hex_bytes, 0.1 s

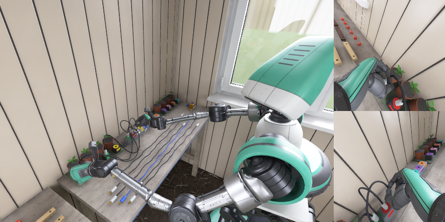R -178 641 931, -82 56 6, 5 -4 100, 0, tips 18 38 108, 19 52 108, 7 45 62, -11 44 56, -23 42 51. L -380 643 589, -38 51 77, 85 -14 51, 0, tips 18 -39 107, 19 -53 109, 7 -46 62, -10 -43 56, -22 -42 50. Base. Camera 734, 2 50 87, 100 -3 0

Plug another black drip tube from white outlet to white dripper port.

7E1802818800800800FFF8008008008008008008008008008008008008008008007E37FB811800800800FFF800800800800800800800800800800800800800800800800800800
